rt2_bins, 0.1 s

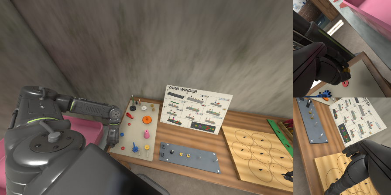R 399 -462 209, 0 0 -100, 58 82 0, 81, tips 13 -10 103, 18 89 104, 3 90 105, -11 90 102, -24 88 86. L 217 324 81, 1 0 -100, 93 38 1, 8, tips 13 -28 105, 20 -49 105, 5 -49 105, -8 -35 47, -18 -35 43. Base. Camera 121 39 700, 61 34 -72, 49 -87 0

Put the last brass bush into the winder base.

0 128 128 128 128 128 128 0 128 128 128 128 128 128 128 128 128 128 128 128 128 128 128 141 115 130 128 128 140 255 128 128 128 128 128 128 128 128 128 128 128 128 128 128 128 128 128 128
